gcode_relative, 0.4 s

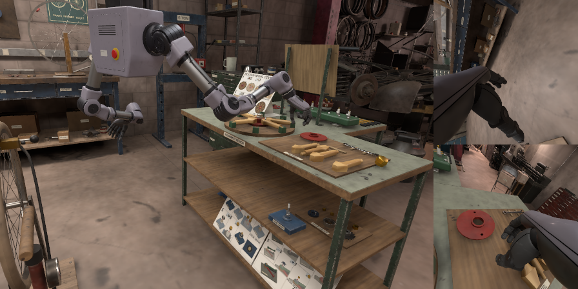R 529 -593 914, 12 4 -99, 38 -93 1, 34, tips 15 22 124, 23 72 125, 5 72 125, -11 40 66, -27 37 59. L 188 445 667, -52 1 -85, -22 -97 12, 96, tips 15 12 123, 26 -105 124, 5 -106 125, -16 -106 122, -40 -102 103. Base. Camera -725 -1073 1232, 74 58 -33, 63 -78 4

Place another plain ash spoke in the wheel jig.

T1 G91 G1 X-31.1 Y-31.7 Z-5.0 A2.6 B-6.4 C-15.1 S34.2
